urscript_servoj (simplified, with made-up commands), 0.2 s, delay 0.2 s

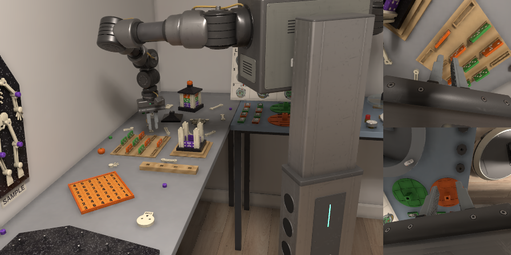R joints 102 48 -119 114 -68 -1 81, 463 -340 190, 0 1 -100, -95 30 0, 34. L joints 89 55 -120 99 -59 -5 -47, 462 428 92, -1 0 -100, 0 100 0, 16. Torso joints 834. Base. Camera -998 624 655, 90 -22 -37, -26 -96 -5
right: servoj([1.7798, 0.8352, -2.0773, 1.9882, -1.1887, -0.0106, 1.4173])
right: rq_move(175)
left: servoj([1.5533, 0.9593, -2.1030, 1.7299, -1.0354, -0.0844, -0.8241])
left: rq_move(217)
set_torso([0.834])
set_base([0.000, 0.000, 0.0000])

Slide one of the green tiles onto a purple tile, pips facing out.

right: servoj([1.7784, 0.8373, -2.0781, 1.9872, -1.1873, -0.0116, 1.4142])
left: servoj([1.4927, 0.9373, -2.1900, 1.4039, -0.8878, 0.0588, -1.5748])
set_base([0.000, 0.000, -0.0005])
